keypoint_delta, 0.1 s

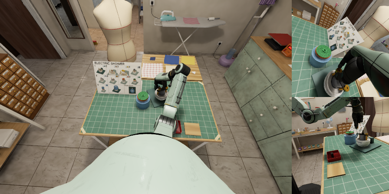R 109 693 582, 0 100 -1, -78 1 62, 9, tips 19 36 148, 21 74 150, 8 54 76, -13 52 67. Camera 1750, 0 81 58, 100 0 0

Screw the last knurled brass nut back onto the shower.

R496505522495500508506500493t502512497i502489497m500500500r500499500
